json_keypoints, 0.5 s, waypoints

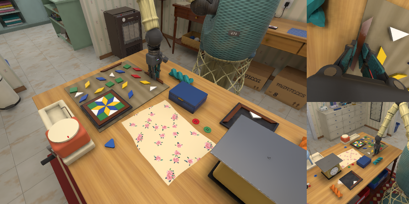R 481 -371 33, 0 0 -100, 92 -40 -1, 17. Base. Camera 1185 -66 577, -64 -29 -71, -40 92 -1
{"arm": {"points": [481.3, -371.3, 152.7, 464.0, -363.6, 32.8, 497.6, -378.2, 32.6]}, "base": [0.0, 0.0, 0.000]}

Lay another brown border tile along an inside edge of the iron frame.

{"arm": {"points": [492.3, -337.8, 209.0, 478.7, -332.0, 88.9, 507.2, -344.0, 89.1]}, "base": [0.2, 0.0, 0.000]}
